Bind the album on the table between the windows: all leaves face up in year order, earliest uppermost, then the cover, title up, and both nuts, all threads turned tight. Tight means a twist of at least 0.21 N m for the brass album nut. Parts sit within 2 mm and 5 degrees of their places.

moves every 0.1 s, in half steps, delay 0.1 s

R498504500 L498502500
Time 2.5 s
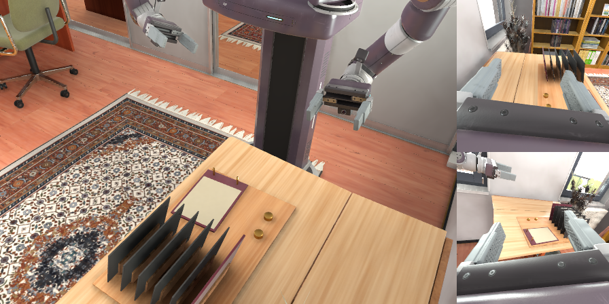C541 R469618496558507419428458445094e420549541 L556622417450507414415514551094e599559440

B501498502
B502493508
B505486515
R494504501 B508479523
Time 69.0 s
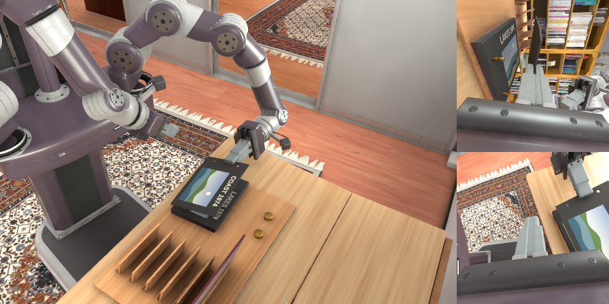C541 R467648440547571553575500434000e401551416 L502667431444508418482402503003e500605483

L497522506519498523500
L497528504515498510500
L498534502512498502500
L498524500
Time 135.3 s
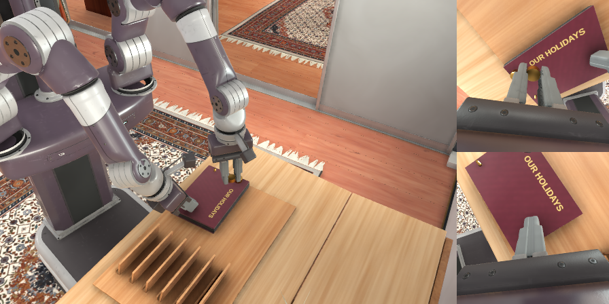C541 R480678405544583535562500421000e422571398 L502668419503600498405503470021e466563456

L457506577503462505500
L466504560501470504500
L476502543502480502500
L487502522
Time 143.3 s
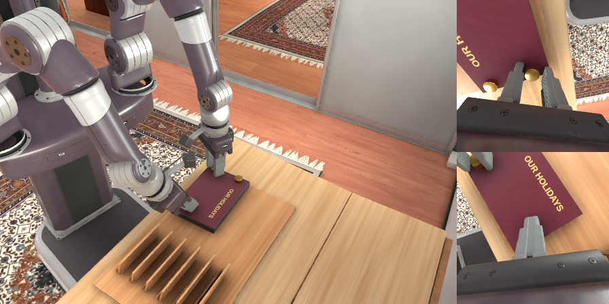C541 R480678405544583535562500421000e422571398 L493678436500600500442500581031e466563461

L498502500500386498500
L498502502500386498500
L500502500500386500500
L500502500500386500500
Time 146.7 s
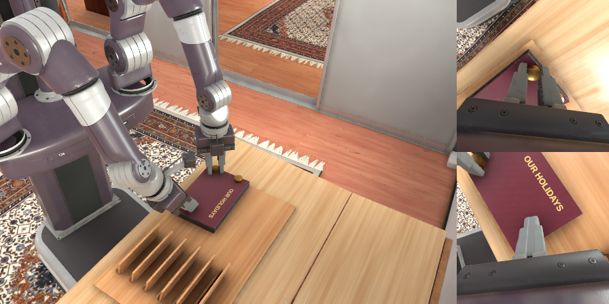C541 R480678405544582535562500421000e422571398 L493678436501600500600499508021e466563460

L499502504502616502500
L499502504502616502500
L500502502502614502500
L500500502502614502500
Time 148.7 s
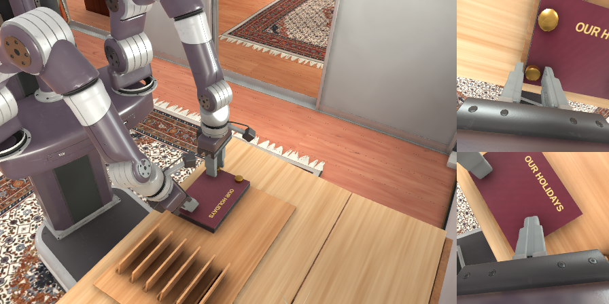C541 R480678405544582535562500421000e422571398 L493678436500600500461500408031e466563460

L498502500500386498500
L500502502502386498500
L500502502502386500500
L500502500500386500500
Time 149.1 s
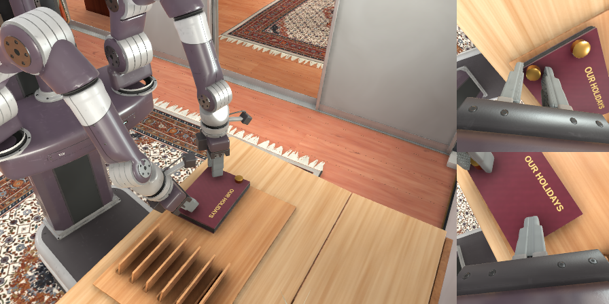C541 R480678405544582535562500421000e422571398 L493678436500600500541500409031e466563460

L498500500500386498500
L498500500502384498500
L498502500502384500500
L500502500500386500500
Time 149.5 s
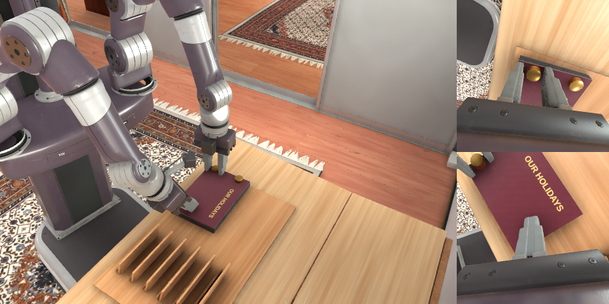C541 R480678405544582535562500421000e422571398 L493678437500600500595500469031e466563460

L500502500500386498500
L498502500500386498500
L498502500500386500500
L500502500500386500500
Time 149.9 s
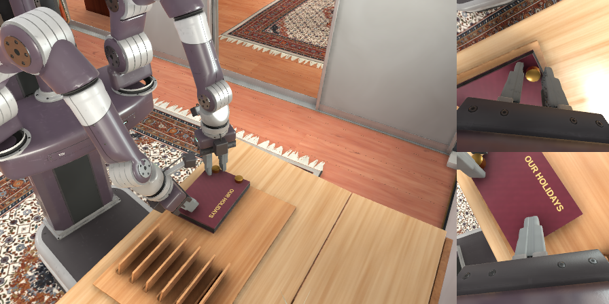C541 R480678405544582535562500421000e422571398 L493678436500600500587500550031e466563460

L500502500500384500500
L498500500500384500500
L498500500500386500500
L500502500502386498500
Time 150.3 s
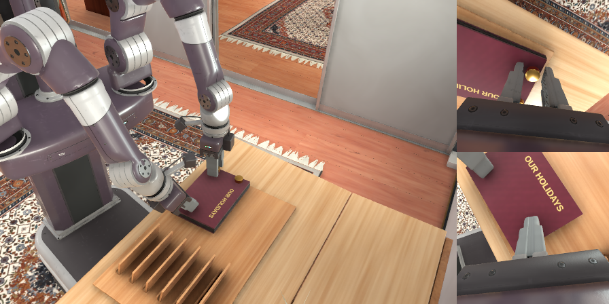C541 R480678405544582535562500421000e422571398 L493678436500600500521500598031e466563460

L500502502502386498500
L498502500500386500500
L498502500500386500500
L500502500500384498500
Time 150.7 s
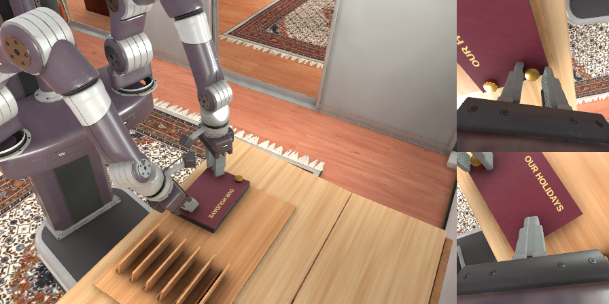C541 R480678405544582535562500421000e422571398 L493678436500600500442500582031e466563460

L500500500500384498500
L498500500500386500500
L498502500500386500500
L500502500502386498500
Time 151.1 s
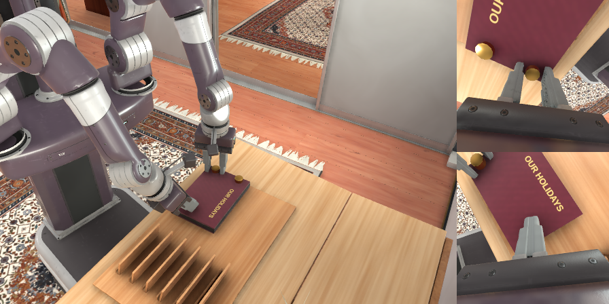C541 R480678405544582535562500421000e422571398 L493678436500600500401500511031e466563460

L500502500502394498500
L498502500500432500500
L498502500500474500500
hold
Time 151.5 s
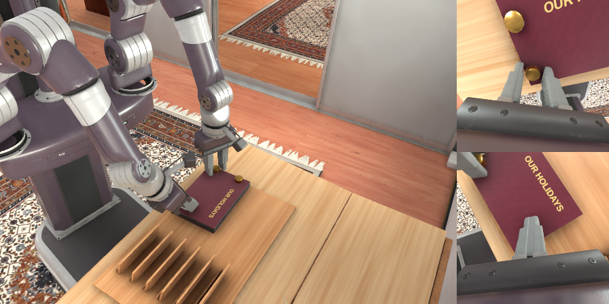C541 R480678405544582535562500421000e422571398 L493678436500600500417500445031e466563460

L500502500500500500469
hold
hold
hold
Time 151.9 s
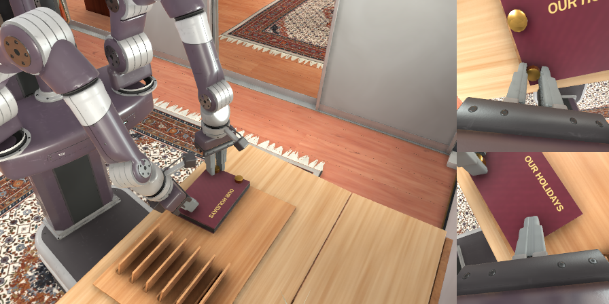C541 R480678405544582535562500421000e422571398 L493678436500600500418500443021e466563460

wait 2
L498502500500546500500
L498502500498594500500
L498502500498614500500
L498502500498614502500
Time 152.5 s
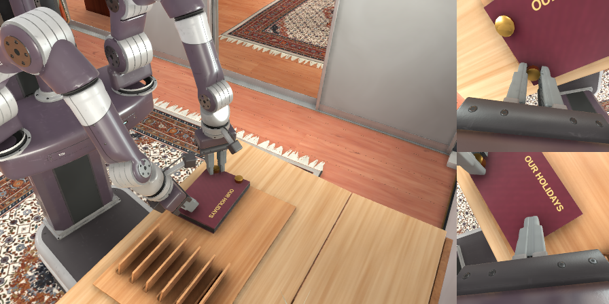C541 R480678405544582535562500421000e422571398 L493678436500600500404500472021e466563460

L498502500498614502500
L498502500498614502500
L498502500498614502500
L498502502499614504500
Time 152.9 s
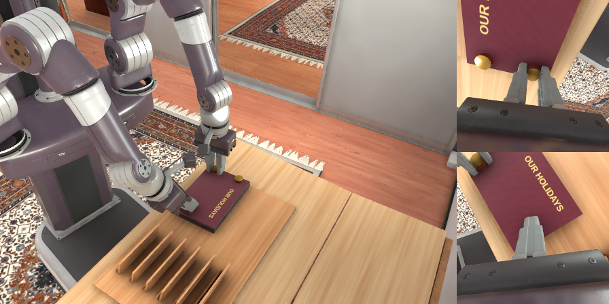C541 R480678405544582535562500421000e422571398 L493678436501600500415500552021e466563460

L498502502499614504500
L498502502499614504500
L498502502500616502500
L498502502500616502500
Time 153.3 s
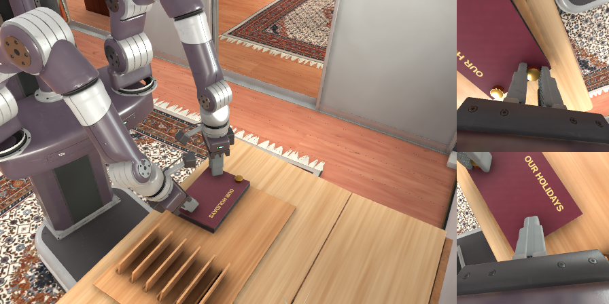C541 R480678405544582535562500421000e422571398 L493678436501600500481500598021e466563460

L498502502500614502500
L498502502500614502500
L498502502500616502500
L498502502500616502500
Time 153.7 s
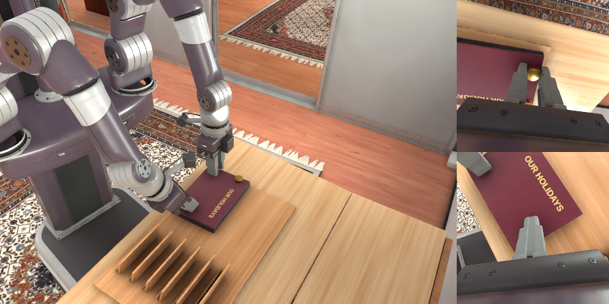C541 R480678405544582535562500421000e422571398 L493678436501600500560500580021e466563460

L498502502502614502500
L498502502502614502500
L498502502502616502500
L498502502502616502500
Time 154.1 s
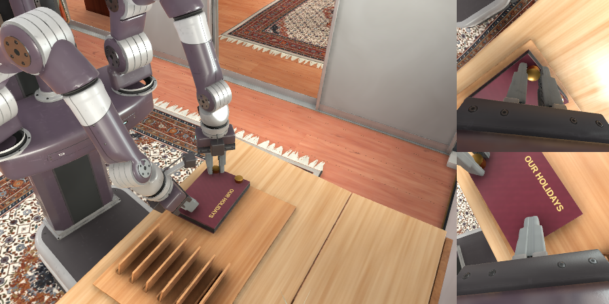C541 R480678405544582535562500421000e422571398 L493678436501600499600499509021e466563460

L498502502502614502500
L498502502502614502500
L498502502502616502500
L498502502502616502500
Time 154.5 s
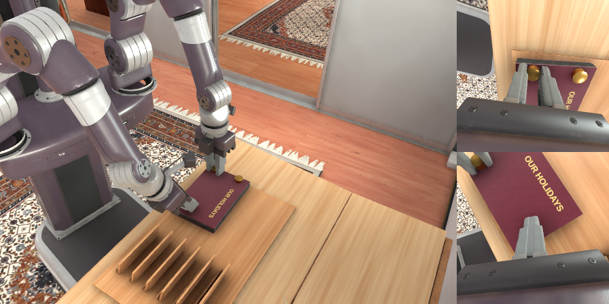C541 R480678405544582535562500421000e422571398 L493678436501600499573499432021e466563460

L498502502502614502500
L498502502502614502500
L498502502502614502500
L498502502502608502500
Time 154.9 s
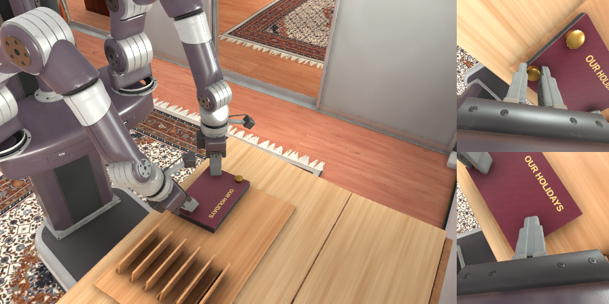C541 R480678405544582535562500421000e422571398 L493678436501600499499499400021e466563460

L498502502502568502500
L498502502502526502500
hold
hold
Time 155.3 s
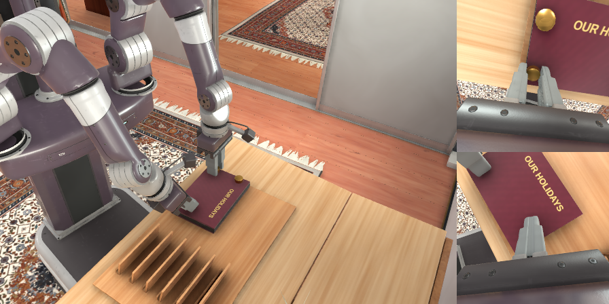C541 R480678405544582535562500421000e422571398 L493678436500600499450499414021e466563460

L498500502502500500510
L498500502502500500509
L500502500
hold
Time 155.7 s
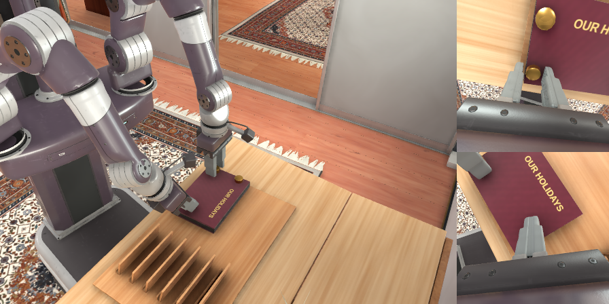C541 R480678405544582535562500421000e422571398 L493678437500600500449500414031e466563460

L500502500500492500500
L500500500500454500500
L498500500500412500500
L498502500500390500500
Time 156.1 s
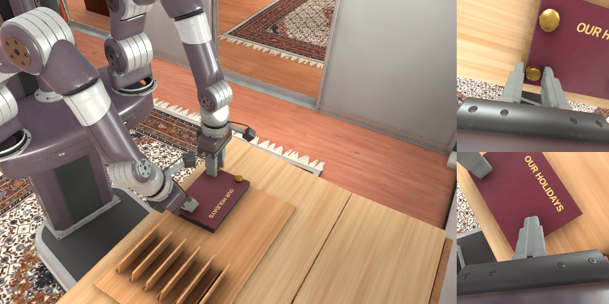C541 R480678405544582535562500421000e422571398 L493678437500600500461500408030e466563460

L500502500502386498500
L500502500502384498500
L498502500500384498500
L498502500500386500500
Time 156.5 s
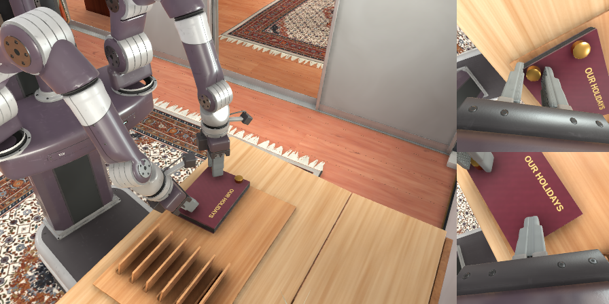C541 R480678405544582535562500421000e422571398 L493678437500600500541500409030e466563460

L500502500500386500500
L500502500502386500500
L498500500502386500500
L498500500500386498500
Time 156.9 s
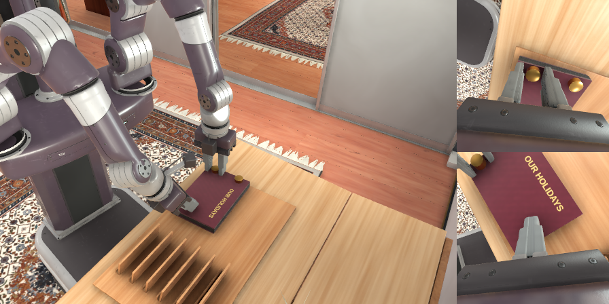C541 R480678405544582535562500421000e422571398 L493678437500600500595500469030e467563460

L500502500500386498500
L500502500500384500500
L498502500500384500500
L498502500500386500500
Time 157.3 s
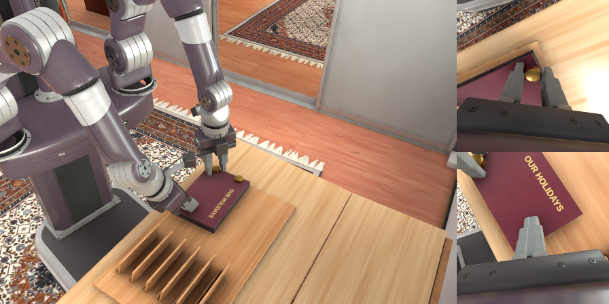C541 R480678405544582535562500421000e422571398 L493678436500600500587500550030e466563460

L498502500502386500500
L500502502502386500500
L500502500500386498500
L500502500500384498500
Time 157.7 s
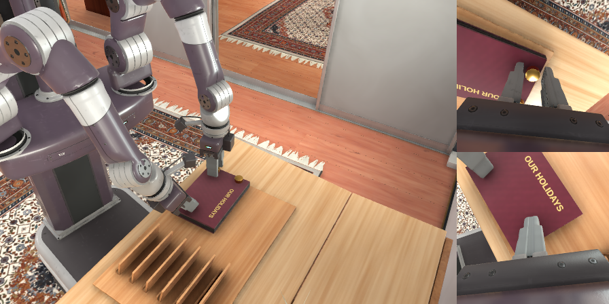C541 R480678405544582535562500421000e422571398 L493678436500600500522500598030e467563460

L498502500500384500500
L498502500500386500500
L498500502500386498500
L500500500502386498500
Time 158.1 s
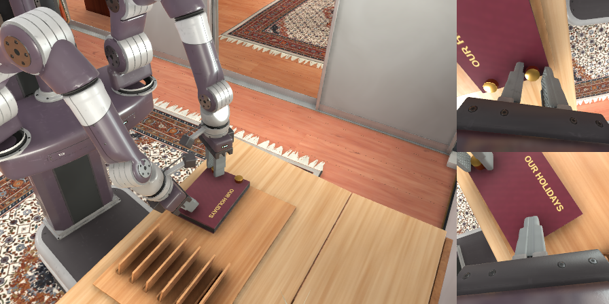C541 R480678405544582535562500421000e422571398 L493678436500600500442500581030e467563460

L500502500502386500500
L498502500500386500500
L498502500500386498500
L498502500500386498500
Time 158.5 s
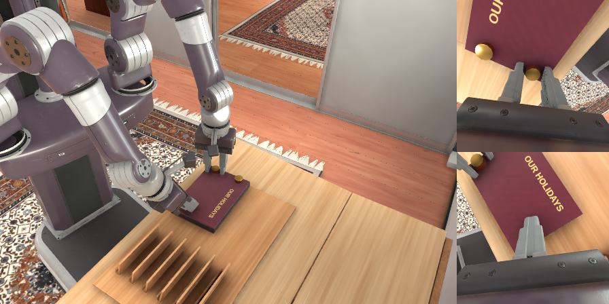C541 R480678405544582535562500421000e422571398 L493678436500600500401500512030e467563460

L500502500500392498500
L500502502500430500500
hold
hold
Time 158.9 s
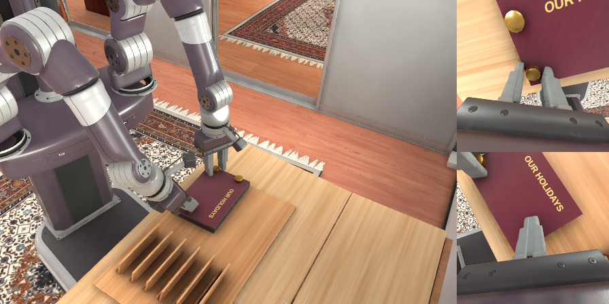C541 R480678405544582535562500421000e422571398 L493678437500600500417500444030e467563460

L498500500500500500470
hold
hold
hold
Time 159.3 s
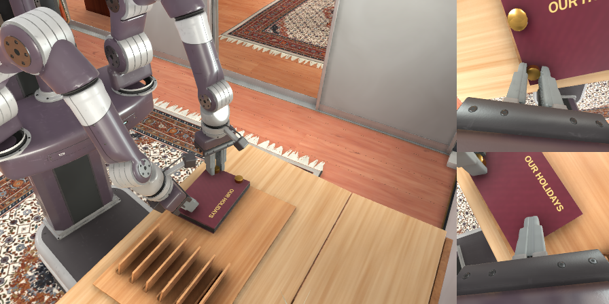C541 R480678405544582535562500421000e422571398 L493678437500600500418500443021e467563460

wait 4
L498500500
hold
hold
L498500498500548500500
L498500498500594500500
L498500498500614500500
L498500498498614500500
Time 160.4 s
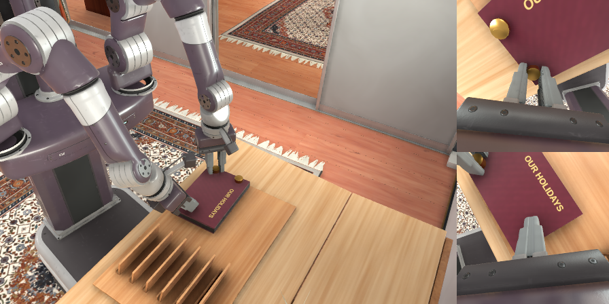C541 R480678405544583535562500421000e422571398 L493678437500600500402500482021e466563460

L496500497498616502500
L496500497498616502500
L496500497498616502500
L496500499498616502500
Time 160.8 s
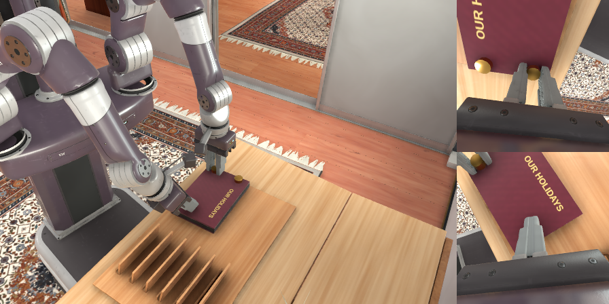C541 R480678405544583535562500421000e422571398 L493678437501600501420500560021e466563460

L496500499498616502500
L496500499499616504500
L496500499499616504500
L496500499499616504500
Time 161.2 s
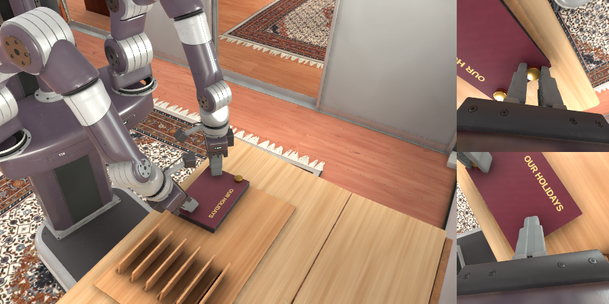C541 R480678405544583535562500421000e422571398 L493678436501600500492500600021e466563460

L496500501500614502500
L496500501500614502500
L498500502500616502500
L498500502499616504500
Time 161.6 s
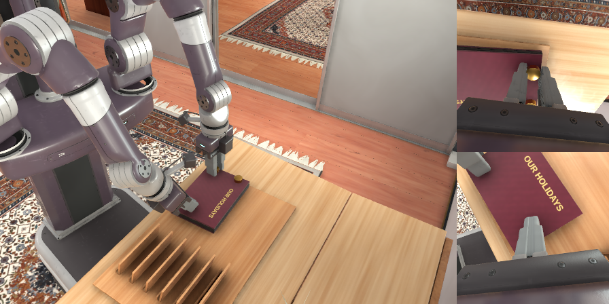C541 R480678405544583535562500421000e422571398 L493678436501600500568499573021e466563460

L498500502499616504500
L498500502500616502500
L498500502502616502500
L498500502501616504500
